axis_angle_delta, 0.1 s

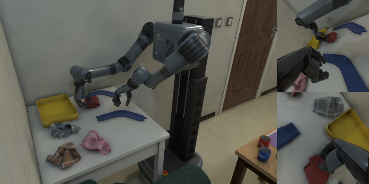R 566 -208 823, -58 -15 -80, 78 20 -60, 19, tips 17 29 124, 25 64 125, 6 64 125, -14 65 121. L 428 31 898, 2 0 -100, -73 69 -1, 28, tips 17 -24 123, 26 -69 125, 6 -69 125, -15 -70 121. Base. Camera 859 927 1477, -45 -77 -46, -86 51 0

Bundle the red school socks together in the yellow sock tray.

right position: 0.7 0.2 0.8; gripper: 1.9; thumb: 0.0 0.0 -0.1; index: 0.0 -0.1 0.0; middle: 0.0 0.0 0.0; ring: 0.0 0.0 0.1
left gripper: 2.9; thumb: 0.0 0.0 0.0; index: 0.0 0.0 0.0; middle: 0.0 0.0 0.0; ring: 0.0 0.0 0.0
base: 0.0 0.0 0.0
